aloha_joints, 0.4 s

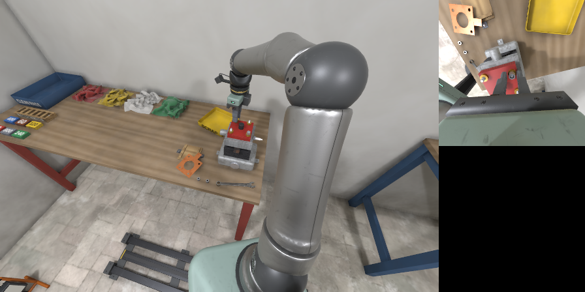R joints 20 23 22 93 -9 66 130, 558 -31 223, 0 1 -100, 81 -59 -1, 21. Torso joints 471. Head -10 48. Camera 10 137 680, 65 -11 -75, -17 -99 0
[0.352, 0.401, 0.382, 1.615, -0.154, 1.159, 2.271, 0.19, 0.471, -0.171, 0.844]

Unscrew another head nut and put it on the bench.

[0.342, 0.400, 0.369, 1.615, -0.148, 1.158, 2.327, 0.00, 0.471, -0.173, 0.844]
